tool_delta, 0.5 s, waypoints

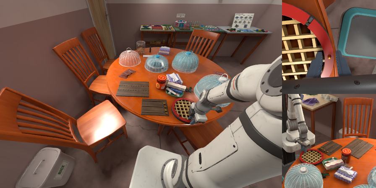R 327 564 292, 0 100 0, -5 0 -100, 26. Camera 597, 0 73 68, 100 0 0

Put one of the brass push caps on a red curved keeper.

R471471465500500480497
